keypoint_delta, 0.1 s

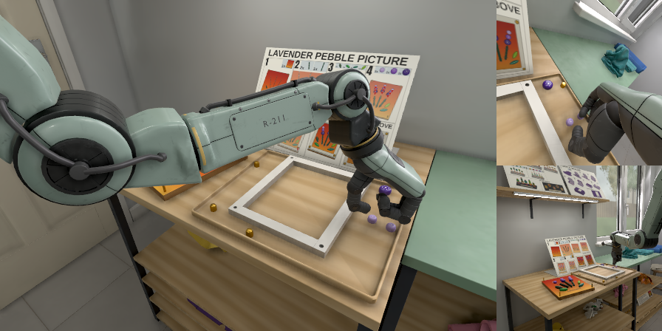R 222 382 418, -12 99 2, 98 12 -15, 10, tips 23 36 129, 23 77 130, 8 52 90, -13 48 80. Base. Camera 416, -3 52 85, 100 6 0

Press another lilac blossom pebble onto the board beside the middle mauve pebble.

R500500500504501500495500501t500500500i500501501m500500500r500500500 B500500500
